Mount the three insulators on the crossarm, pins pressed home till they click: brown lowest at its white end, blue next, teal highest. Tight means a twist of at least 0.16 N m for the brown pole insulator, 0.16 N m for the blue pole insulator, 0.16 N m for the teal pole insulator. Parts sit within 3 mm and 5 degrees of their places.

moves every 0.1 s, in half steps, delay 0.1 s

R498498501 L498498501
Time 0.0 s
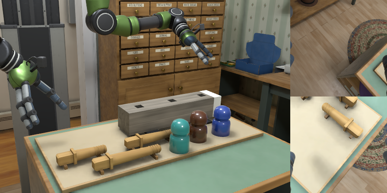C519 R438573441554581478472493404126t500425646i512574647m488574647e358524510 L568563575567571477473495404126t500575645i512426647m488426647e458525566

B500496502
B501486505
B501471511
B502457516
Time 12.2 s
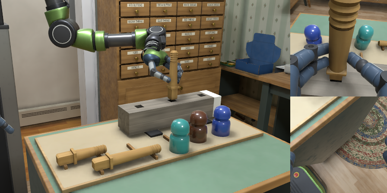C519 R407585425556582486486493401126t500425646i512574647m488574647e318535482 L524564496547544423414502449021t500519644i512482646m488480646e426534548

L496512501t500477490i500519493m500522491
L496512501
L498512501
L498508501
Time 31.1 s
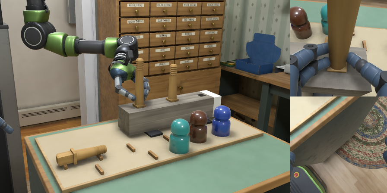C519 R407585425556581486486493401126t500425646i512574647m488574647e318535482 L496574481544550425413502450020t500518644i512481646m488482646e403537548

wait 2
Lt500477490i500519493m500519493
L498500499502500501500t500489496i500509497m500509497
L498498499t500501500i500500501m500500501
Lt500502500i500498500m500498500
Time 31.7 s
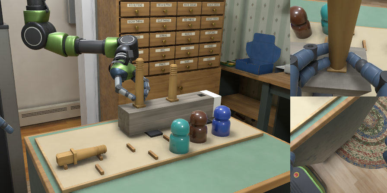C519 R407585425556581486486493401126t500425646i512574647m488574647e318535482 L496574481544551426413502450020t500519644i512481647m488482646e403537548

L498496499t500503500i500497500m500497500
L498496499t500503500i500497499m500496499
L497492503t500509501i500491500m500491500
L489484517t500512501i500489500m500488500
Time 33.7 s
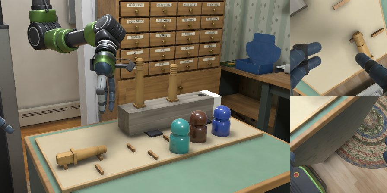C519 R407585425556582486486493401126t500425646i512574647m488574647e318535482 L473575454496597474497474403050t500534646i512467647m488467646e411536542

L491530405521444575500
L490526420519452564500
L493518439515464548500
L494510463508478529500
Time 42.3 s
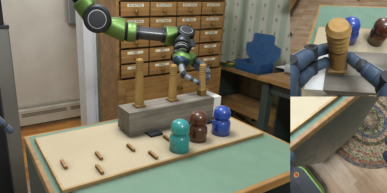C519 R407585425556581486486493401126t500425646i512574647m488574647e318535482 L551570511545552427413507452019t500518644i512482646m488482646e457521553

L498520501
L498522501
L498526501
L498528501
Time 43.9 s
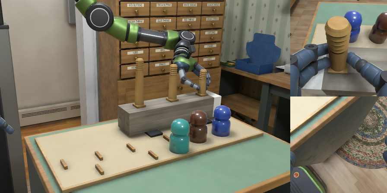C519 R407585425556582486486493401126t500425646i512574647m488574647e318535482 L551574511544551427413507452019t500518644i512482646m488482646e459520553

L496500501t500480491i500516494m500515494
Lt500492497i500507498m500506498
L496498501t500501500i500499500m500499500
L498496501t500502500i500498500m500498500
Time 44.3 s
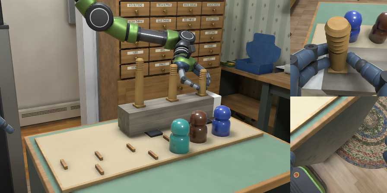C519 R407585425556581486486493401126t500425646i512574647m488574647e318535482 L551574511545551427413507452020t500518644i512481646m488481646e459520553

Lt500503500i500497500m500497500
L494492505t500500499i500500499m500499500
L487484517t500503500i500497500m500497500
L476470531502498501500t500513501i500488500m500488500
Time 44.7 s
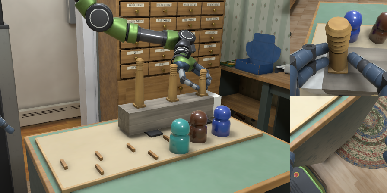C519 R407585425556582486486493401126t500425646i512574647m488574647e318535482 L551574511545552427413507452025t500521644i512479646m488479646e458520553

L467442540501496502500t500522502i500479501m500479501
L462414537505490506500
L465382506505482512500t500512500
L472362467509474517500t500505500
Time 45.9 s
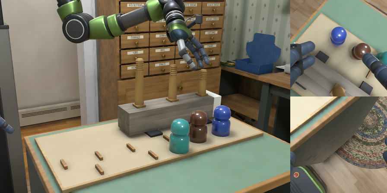C519 R407585425556582486486493401126t500425646i512574647m488574647e318535482 L542551486549582469453495412069t500544646i512458647m488458647e442529539

L486586379517444534500
L488566407513456525500
L492540443508474515500
L495520474504486507500
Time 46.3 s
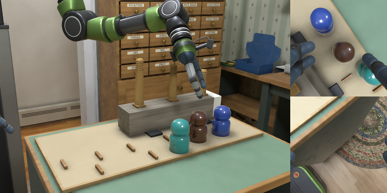C519 R407585425556582486486493401126t500425646i512574647m488574647e318535483 L541565467537593493484499401069t500544646i512458647m488458647e446525527

L496506493
hold
hold
hold
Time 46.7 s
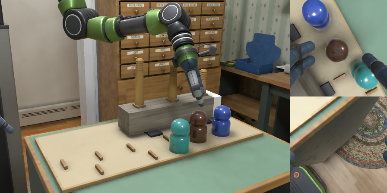C519 R407585425556581486486493401126t500425646i512574647m488574647e318535483 L540568463534594497490500400069t500544646i512458647m488458647e447524525

hold
hold
L498498499
L498500501
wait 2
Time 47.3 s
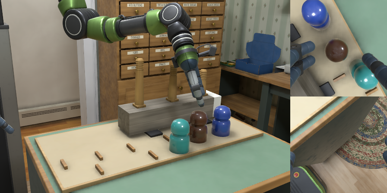C519 R407585425556582486486493401126t500425646i512574647m488574647e318535483 L540568463534594496490500401069t500544646i512458647m488458647e447523524

L498520501t500497500i500502500m500502500
L499540502t500489499i500508499m500508499
L499556502t500496500i500503500m500503500
L499558502t500486498i500511499m500511499
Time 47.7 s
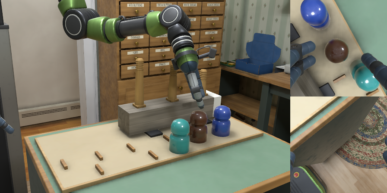C519 R407585425556582486486493401126t500425646i512574647m488574647e318535483 L540571463534594496490500401064t500541646i512460647m488460647e447523525

L498554501t500504500i500497500m500498500
L498550501500500500500t500497500i500504500m500503500
L496548501t500496501i500505500m500505500
L496544501t500495500i500508500m500506500
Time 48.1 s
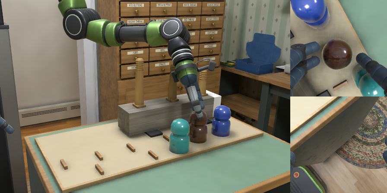C519 R407585425556582486486493401126t500425646i512574647m488574647e318535483 L541580463534594497490500401055t500536645i512464647m488464646e447523525

L498532501t500495500i500505500
Lt500499500i500501500m500501500
Lt500489498i500507499m500507499
Lt500480494i500515496m500515497
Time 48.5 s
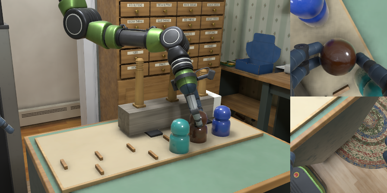C519 R407585425556581486486493401126t500425646i512574647m488574647e318535483 L541585463534594497490500401046t500532645i512469647m488468647e448523524

Lt500473490i500520494m500521494
Lt500475491m500520495
L495496503t500475491i500521494m500521494
L495478503
L497454503
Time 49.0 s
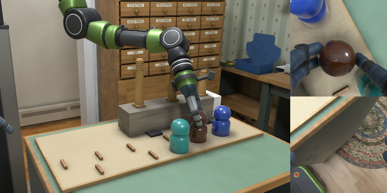C519 R407585425556581486486493401126t500425646i512574647m488574647e318535483 L541586463534594497490500401043t500529645i512470646m488469646e448523524

L500420506500496500500
L504392516500488500500
L507372540500468500500
L514362567501448498500
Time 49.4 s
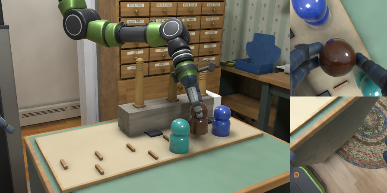C519 R407585425556582486486493401126t500425646i512574647m488574647e318535483 L541577464534594497491500400042t500529645i512470646m488469646e447524525

L519362589501432498500
L522366602501422498500
L524372607500418500500
L524376607500416500500
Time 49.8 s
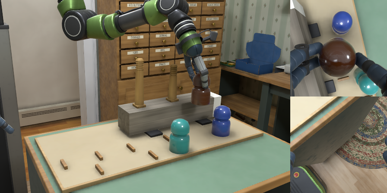C519 R407585425556582486486493401126t500425646i512574647m488574647e318535483 L544557476533594508521500402042t500529645i512470646m488469646e446525527

L526386608500416500500
L526402608501416498500
L526432608501416498500
L525464606501418498500
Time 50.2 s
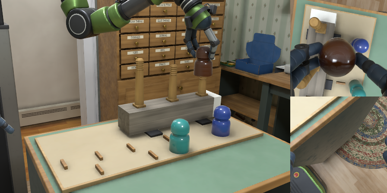C519 R407585425556582486486493401126t500425646i512574647m488574647e318535483 L548540492527594521560500420042t500529645i512470646m488469646e450523527

L521490590501430498500
L517508570501446498500
L510510545501466498500
hold
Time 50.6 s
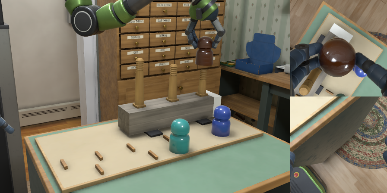C519 R407585425556582486486493401126t500425646i512574647m488574647e318535483 L551537507517594529586500449042t500529645i512470646m488469646e453521528

hold
hold
hold
hold
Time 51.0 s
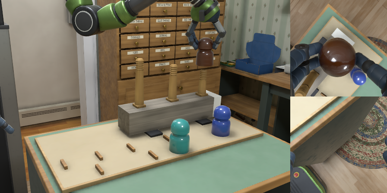C519 R407585425556582486486493401126t500425646i512574647m488574647e318535483 L552538510516594531590500456042t500529645i512470646m488469646e454521529

hold
L498506501502500501500
L498516501
L498534501
L498546501502500501500
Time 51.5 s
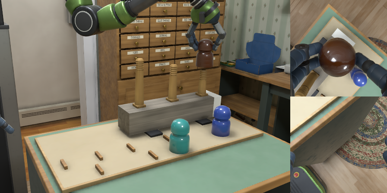C519 R407585425556582486486493401126t500425646i512574647m488574647e318535483 L552540510515594531590500456042t500529645i512470646m488469646e454521529

L495556503
L495558503
L496552501
L496542501
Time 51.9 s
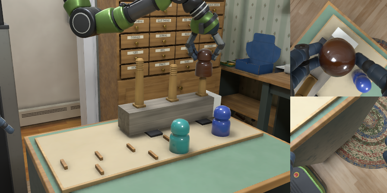C519 R407585425556582486486493401126t500425646i512574647m488574647e318535483 L552548510515594532590501456042t500529645i512470646m488469646e452522530

L496532501
L496524501
L498520501
L498518501
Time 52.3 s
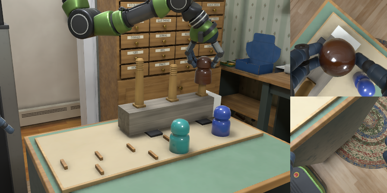C519 R407585425556582486486493401126t500425646i512574647m488574647e318535483 L552554510515594532590501456042t500529645i512470646m488469646e450523530

L498516501
L498510501
L498504501
hold
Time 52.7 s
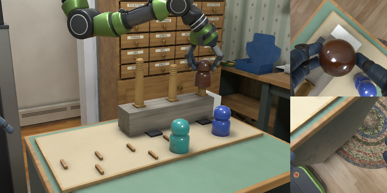C519 R407585425556581486486493401126t500425646i512574647m488574647e318535483 L552557510515594532590501456042t500529645i512470646m488469646e449524530

hold
L493502502498540499500t500478493i500519495m500519495
L491502503498580501500t500481495i500516496m500516497
L490502505498616501500t500484496i500514497m500514497
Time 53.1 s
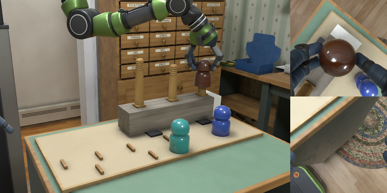C519 R407585425556582486486493401126t500425646i512574647m488574647e318535483 L552557510517594531586501449043t500529645i512470646m488469646e449524531

L490502505498632499500t500486496i500513497m500513497
L492502506498638499500t500487497i500512498m500512498
L492502506498640499500i500511498m500511498
L494502507498642499500t500488498i500510498m500510498
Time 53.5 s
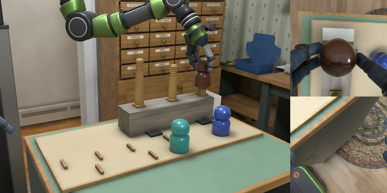C519 R407585425556581486486493401126t500425646i512574647m488574647e318535483 L551557510531594514536502407043t500530645i512470646m488469646e446527537

L494502507498642499500
L496502507498644501500
L496502505498636501500t500491499i500507499m500507499
L497502503497598503500t500497500i500502500m500502500
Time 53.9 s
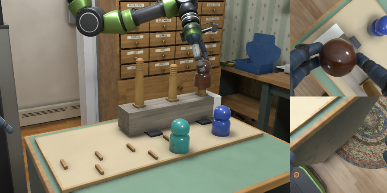C519 R407585425556581486486493401126t500425646i512574647m488574647e318535482 L551557510533594489464502407044t500530645i512470647m488469646e454523542

L495502503498546501500t500501500i500499500m500499500
L494502498499472502500t500502500i500498500m500498500
L493500496500408500500t500503500i500497500m500497500
L494498492500364500500t500504500i500496500m500496500
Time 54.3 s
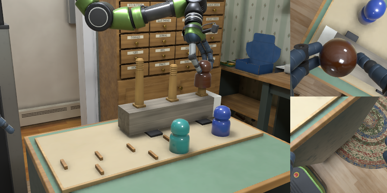C519 R407585425556582486486493401126t500425646i512574647m488574647e318535482 L551558510529594482445501416048t500533645i512468647m488467646e461518543

L494492492498342499500t500505500i500495500
L496492493499334498500m500497500
L500492492499332498500t500496500i500505500m500504500
L505492491499332496500t500495500i500505500
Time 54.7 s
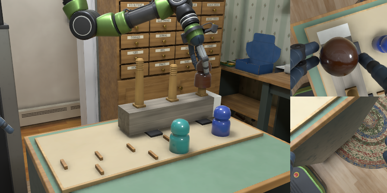C519 R407585425556581486486493401126t500425646i512574647m488574647e318535483 L551558510531595510523502403056t500537645i512464647m488464646e449526540

L507492492500340494500i500505500
L506490493500384492500t500499500i500501500m500501500
L501492496500444492500t500497500i500502500m500501500
L496494501499524496500t500493499i500505499m500504500
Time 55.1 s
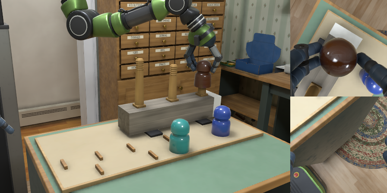C519 R407585425556582486486493401126t500425646i512574647m488574647e318535482 L552557510517594529584502446048t500533645i512468647m488468646e448525532

L491498503501592498500t500489498i500509498m500508499
L489498507500636500500
L492498506498658499500t500489497i500510498m500508498
L494498507498668499500t500488497
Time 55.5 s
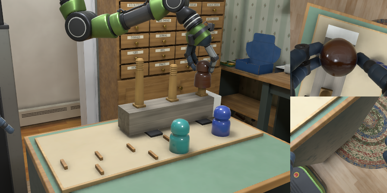C519 R407585425556582486486493401126t500425646i512574647m488574647e318535483 L551557510527594520556502417044t500531645i512470647m488470646e446526535

L496498507496672499500
L496498507496672499500t500489498m500507499
L496496507496664501500t500492499i500507499m500505499
L496496505496620501500t500497500i500502500m500502500
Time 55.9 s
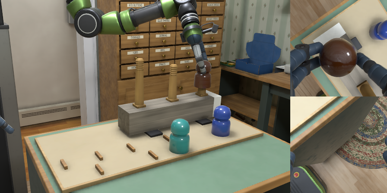C519 R407585425556581486486493401126t500425646i512574647m488574647e318535483 L551557510533594492471502404044t500531645i512470647m488470646e452524541

L496496501495560503500t500501500i500499500m500499500
L495496496498478501500t500502500i500498500m500498500
L495496494499410502500t500503500i500497500m500497500
L494496492500364500500t500504500i500496500m500496500
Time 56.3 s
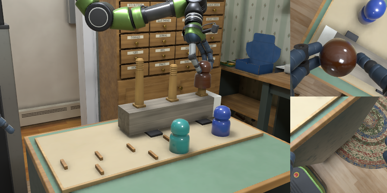C519 R407585425556582486486493401126t500425646i512574647m488574647e318535482 L551557510528594482445501416048t500533645i512468647m488468646e461518543

L496494493499342498500t500505500i500495500m500495500
L498494493499334498500
L500494492497332495500t500496500i500505500m500505500
L504494493499332496500t500495500i500505500m500505500
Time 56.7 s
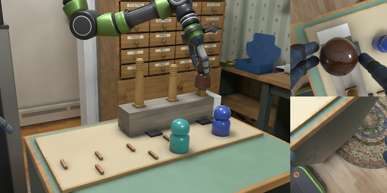C519 R407585425556581486486493401126t500425646i512574647m488574647e318535483 L551558510531595510523502403057t500538645i512464647m488464646e449526540

L507496492500340494500i500505500
L506492493500384492500t500499500i500501500m500500501
L501494496500442492500t500496499i500502499m500502499
L496494499499524496500t500493499i500505499m500505499
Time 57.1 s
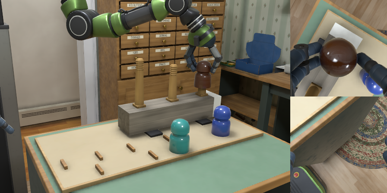C519 R407585425556582486486493401126t500425646i512574647m488574647e318535482 L552558510517594529584502446049t500534645i512468647m488468647e448525533

L491496503501590498500t500490498i500508498m500508498
L489498507500636500500
L491498508498658499500t500489498i500510498m500508499
L494498507498668499500m500507499
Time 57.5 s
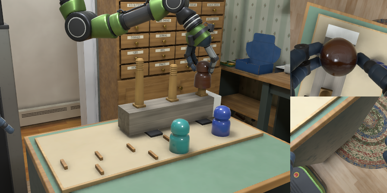C519 R407585425556581486486493401126t500425646i512574647m488574647e318535483 L551558510527594520556502417045t500532645i512469646m488471646e446526535

L496496507496672499500
L498496506496672499500
L498496506496664501500t500492498i500507499m500505499
L497496503496620501500t500497500i500502500m500502500
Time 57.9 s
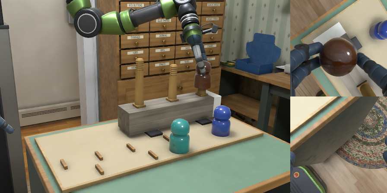C519 R407585425556581486486493401126t500425646i512574647m488574647e318535483 L551558510533594492471502404044t500531645i512470646m488471646e452524541

L495494503496568501500t500501500i500499500m500499500
L496496501t500503500i500498500m500498500
Lt500504500i500497500m500497500
Lt500505500i500496500m500496500
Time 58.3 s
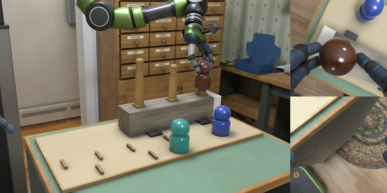C519 R407585425556582486486493401126t500425646i512574647m488574647e318535482 L551558510527594478436500423048t500533645i512467647m488468646e462518543

Li500496500m500495500
hold
hold
L498498499500450500500
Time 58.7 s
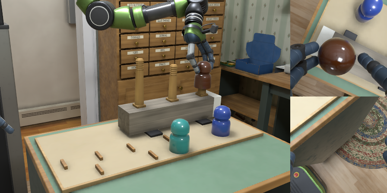C519 R407585425556581486486493401126t500425646i512574647m488574647e318535483 L551558510526594478436500423057t500537645i512463647m488464646e462517543

L497496497500400500500
L494496492500358500500
L495494490498340499500
L497494491499334498500
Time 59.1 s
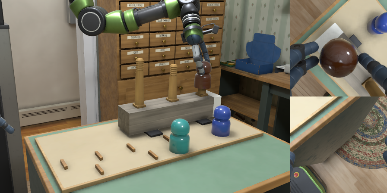C519 R407585425556582486486493401126t500425646i512574647m488574647e318535483 L551558510532594494479502402057t500537645i512463647m488463646e455522542

L500494492499332496500t500496500i500504500m500504500
L504494493499332496500t500495500i500505500m500505500
L507494492500340494500i500505500
L506492493498384491500t500501500i500505500m500505500
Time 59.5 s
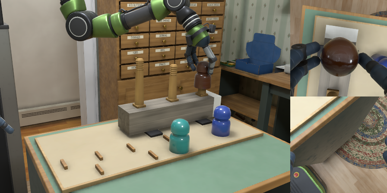C519 R407585425556582486486493401126t500425646i512574647m488574647e318535482 L551558510523595522562503422052t500535645i512466647m488466646e447526536

L504494495500442492500t500499500i500501500m500501500
L498494501499524496500t500494499i500504499m500504499
L493498504501590498500t500489499i500507499m500507499
L490498505500636500500t500489498i500509498m500509498
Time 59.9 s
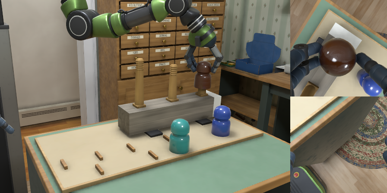C519 R407585425556582486486493401126t500425646i512574647m488574647e318535483 L552558509519594528581501442047t500532645i512468647m488469646e448525532

L492498506499658498500t500489498i500509498m500508499
L494498507499668498500
L496498507496672499500
L498498508496672499500
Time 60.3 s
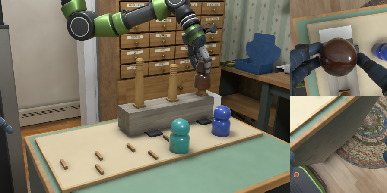C519 R407585425556581486486493401126t500425646i512574647m488574647e318535483 L551558510533594507515502401044t500531645i512470646m488470646e447526539

L498496506496664501500t500492498i500506499m500505499
L497496503496620501500t500497500i500502500m500502500
L498494501496560501500t500501500i500499500m500499500
L496496499498478501500t500502500i500498500m500498500
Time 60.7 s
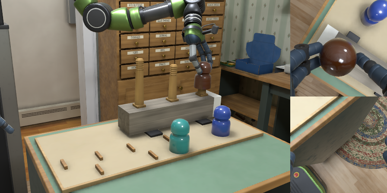C519 R407585425556582486486493401126t500425646i512574647m488574647e318535482 L551558510528594481442501419045t500532645i512469647m488470646e460519543

L495496494500410500500t500503500i500497500m500497500
L494496492500364500500t500504500i500496500m500496500
L494494492498344499500t500505500i500496500m500495500
L498494493499336498500t500503500
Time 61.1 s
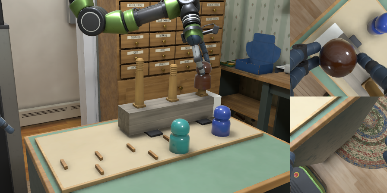C519 R407585425556582486486493401126t500425646i512574647m488574647e318535483 L551558510532594495479502402052t500535645i512466647m488466646e455522542

L502496492497332495500t500496500i500505500m500505500
L504496493499334496500t500495500i500505500m500505500
L507496492500342494500i500505500
L506492493500384494500t500499500i500501500m500501500
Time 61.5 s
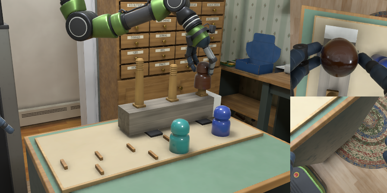C519 R407585425556582486486493401126t500425646i512574647m488574647e318535482 L551559510524595522562503422049t500534645i512468647m488468647e446526536

L504492495500438492500t500496500i500502500m500502500
L496494499500514494500t500493499i500505499m500505499
L491496503501580498500t500490498i500508498m500508498
L489498507500628500500
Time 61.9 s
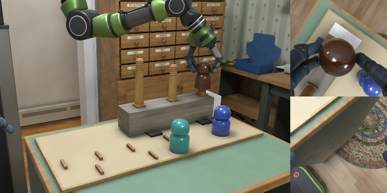C519 R407585425556582486486493401126t500425646i512574647m488574647e318535483 L552558509519594528582501443046t500532645i512469647m488469647e448525532

L491498508500654500500t500489497i500510498m500509498
L494498507499666498500t500489498m500508499
L496496507496670499500i500508499
L498496508496672499500
